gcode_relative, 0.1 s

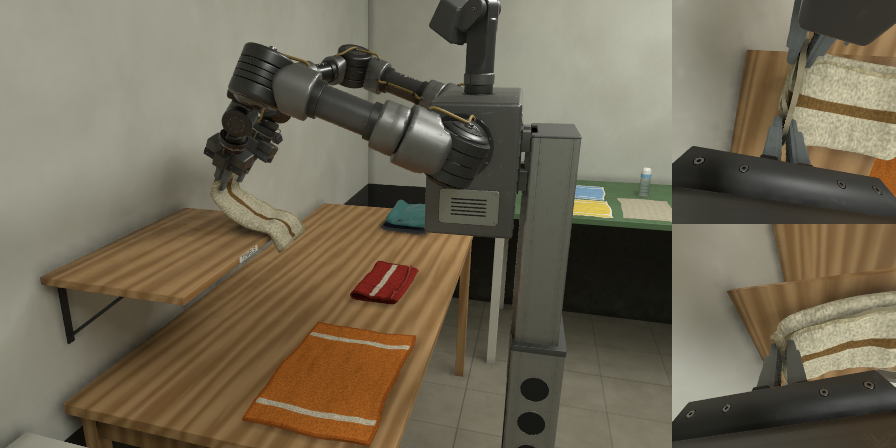R 668 -47 418, 47 23 -85, -88 3 -48, 9. L 671 45 419, 46 -26 -85, -88 3 -48, 7. Base. Camera -35 1317 765, 29 -91 -31, -96 -30 -2

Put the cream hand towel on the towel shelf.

T1 G91 G1 X8.2 Y0.0 Z-6.9 A-0.1 B0.2 C-0.3 S5.6
T2 G91 G1 X8.1 Y-0.2 Z-7.3 A0.0 B0.0 C0.0 S4.6
